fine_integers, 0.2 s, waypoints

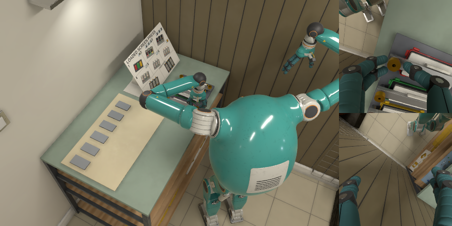R 267 -350 1153, 0 0 -100, 0 100 0, 126, tips 0 -75 146, 12 74 147, -12 74 147. L 363 144 860, 1 -1 -100, 39 92 -1, 28, tips 0 23 145, 12 -22 147, -12 -22 146. Base. Camera -711 571 2262, 60 -15 -79, -23 -97 0
26730,-34965,115289,-2,31414,-11,12610,0,-7490,14558,1152,7363,14674,-1151,7364,14674,36262,14398,86022,6226,30708,-138,2761,0,2283,14532,1152,-2216,14660,-1152,-2161,14632,0,0,0

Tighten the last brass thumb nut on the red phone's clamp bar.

26684,-35030,115272,13,31408,-7,12610,0,-7487,14560,1151,7360,14675,-1152,7360,14675,36296,14338,85976,2331,31225,-127,2774,0,2240,14530,1152,-2051,14652,-1151,-2171,14627,6,-12,-5
